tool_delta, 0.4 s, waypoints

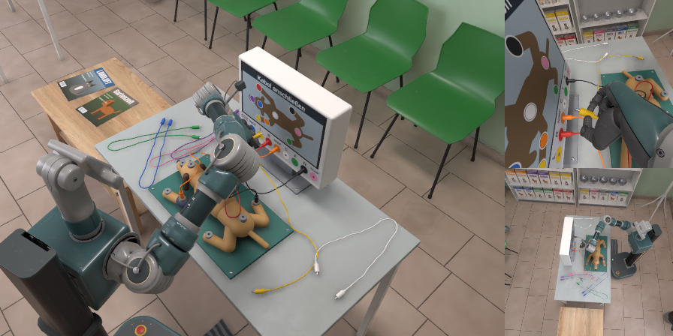R 16 995 1040, 49 76 43, 38 26 -89, 1, tips 18 35 106, 18 57 108, 6 44 63, -11 42 56, -22 42 51. Base. Camera 1209, 0 74 67, 100 0 0

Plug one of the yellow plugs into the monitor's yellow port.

R465453513496491457499t502515492i503487491m500500500r500500500l501500500 B500500500
